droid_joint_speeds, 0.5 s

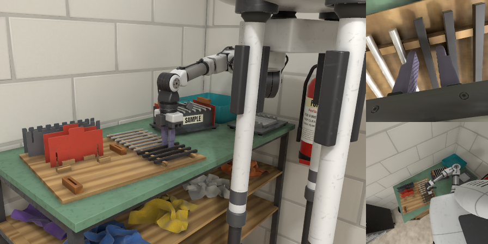R joints 27 97 -98 140 88 -80 11, 468 209 36, 0 0 -100, -98 -21 0, 26. Torso joints 686. Base. Camera -523 687 413, 85 -46 -26, -47 -88 2

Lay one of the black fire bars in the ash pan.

[0.00, 0.00, 0.01, 0.00, 0.01, 0.00, 0.00, 1.00, 0.000, 0.000, 0.000, 0.000]
